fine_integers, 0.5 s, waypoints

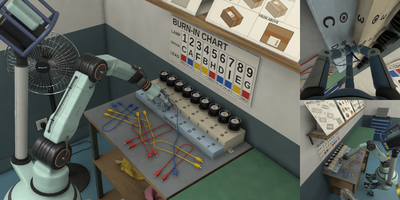R 630 70 77, 56 -40 -72, 62 -38 69, 7, tips 0 -8 142, 12 4 144, -12 5 144. Base. Camera -354 -1086 1161, 49 65 -57, 80 -60 0
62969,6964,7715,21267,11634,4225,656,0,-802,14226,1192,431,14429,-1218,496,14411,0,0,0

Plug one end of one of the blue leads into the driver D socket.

63009,7056,6898,20760,11395,4424,0,0,54,13750,-899,-421,13131,851,-334,13168,8,2,0
